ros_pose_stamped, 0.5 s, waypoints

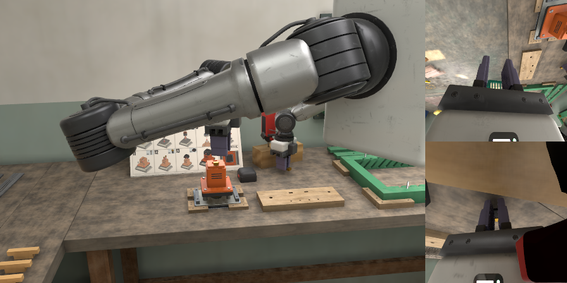R 526 -331 27, 1 0 -100, 8 -100 0, 11. L 363 136 257, 1 -2 -100, 56 -83 2, 27. Base. Camera -254 717 564, 70 -63 -32, -67 -74 -2
right_pose: {position: {x: 0.5263, y: -0.3307, z: 0.0268}, orientation: {x: 0.999, y: 0.038, z: 0.005, w: 0.002}}
right_gripper: {position: 0.0107}
left_pose: {position: {x: 0.3633, y: 0.1356, z: 0.2575}, orientation: {x: 0.956, y: 0.295, z: 0.001, w: 0.009}}
left_gripper: {position: 0.0266}
base: {forward: 0.0000, left: 0.0000, turn_left: 0.000}

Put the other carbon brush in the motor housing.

right_pose: {position: {x: 0.5155, y: -0.2897, z: 0.1153}, orientation: {x: 0.992, y: -0.077, z: -0.049, w: -0.082}}
right_gripper: {position: 0.0000}
left_pose: {position: {x: 0.3894, y: 0.0870, z: 0.2530}, orientation: {x: 0.996, y: -0.015, z: 0.040, w: 0.078}}
left_gripper: {position: 0.0267}
base: {forward: 0.0001, left: 0.0000, turn_left: -0.001}
